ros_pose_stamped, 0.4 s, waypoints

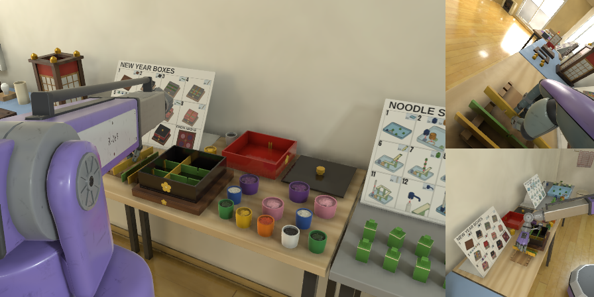R 684 420 49, 0 0 -100, -6 100 0, 0, tips 16 40 122, 21 56 121, 4 55 122, -12 52 120, -28 53 106. Base. Camera -119 -336 619, 79 42 -45, 47 -88 0
pose: {position: {x: 0.6838, y: 0.4202, z: 0.0486}, orientation: {x: -0.031, y: 1.000, z: 0.000, w: 0.001}}
gripper: {position: 0.0000}
thumb: {thumb_x: 0.0155, thumb_y: 0.0402, thumb_z: 0.1216}
index: {index_x: 0.0213, index_y: 0.0558, index_z: 0.1210}
middle: {middle_x: 0.0041, middle_y: 0.0547, middle_z: 0.1222}
ring: {ring_x: -0.0123, ring_y: 0.0520, ring_z: 0.1197}
little: {little_x: -0.0279, little_y: 0.0527, little_z: 0.1065}
base: {forward: 0.0000, left: 0.0000, turn_left: 0.000}

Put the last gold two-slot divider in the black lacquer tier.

pose: {position: {x: 0.6820, y: 0.3864, z: 0.1127}, orientation: {x: -0.035, y: 0.999, z: -0.001, w: 0.000}}
gripper: {position: 0.0005}
thumb: {thumb_x: 0.0163, thumb_y: 0.0502, thumb_z: 0.1176}
index: {index_x: 0.0209, index_y: 0.0506, index_z: 0.1192}
middle: {middle_x: 0.0045, middle_y: 0.0531, middle_z: 0.1210}
ring: {ring_x: -0.0119, ring_y: 0.0495, ring_z: 0.1188}
base: {forward: 0.0004, left: 0.0006, turn_left: 0.000}
